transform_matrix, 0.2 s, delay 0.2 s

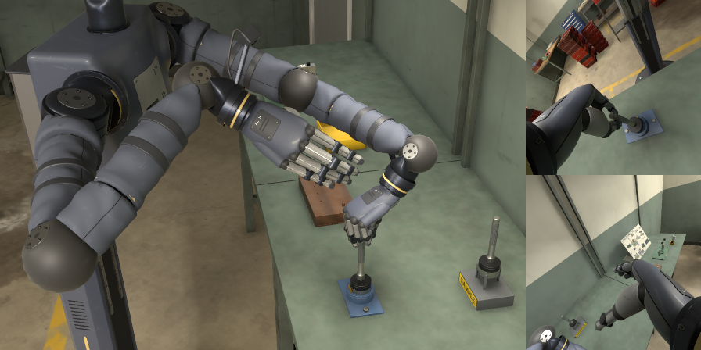R 510 -252 506, 63 50 -60, 64 -77 3, 96, tips 15 -12 123, 21 106 124, 4 106 125, -13 107 122, -28 104 102. L 537 -16 154, 0 0 -100, 89 46 0, 2, tips 15 -35 124, 16 -57 126, 7 -45 63, -10 -43 56, -22 -42 51. Base. Camera 634 -1154 1023, -21 82 -53, 97 22 -5
right matrix: 0.441 0.643 0.626 0.510 0.405 -0.765 0.501 -0.252 0.801 0.033 -0.598 0.506; gripper: 0.096; thumb: 0.015 -0.012 0.123; index: 0.021 0.106 0.124; middle: 0.004 0.106 0.125; ring: -0.013 0.107 0.122; little: -0.028 0.104 0.102
left matrix: -0.462 0.887 -0.004 0.537 0.887 0.462 -0.003 -0.016 -0.001 -0.005 -1.000 0.154; gripper: 0.002; thumb: 0.015 -0.035 0.124; index: 0.016 -0.057 0.126; middle: 0.007 -0.045 0.063; ring: -0.010 -0.043 0.056; little: -0.022 -0.042 0.051
base: 0.000 0.000 0.000

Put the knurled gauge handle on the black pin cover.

right matrix: 0.441 0.643 0.626 0.509 0.406 -0.765 0.500 -0.250 0.800 0.033 -0.598 0.506
left matrix: -0.456 0.890 -0.002 0.537 0.890 0.456 -0.001 -0.015 0.000 -0.002 -1.000 0.154; gripper: 0.000; thumb: 0.016 -0.044 0.122; index: 0.018 -0.047 0.123; ring: -0.011 -0.043 0.055; little: -0.021 -0.042 0.051
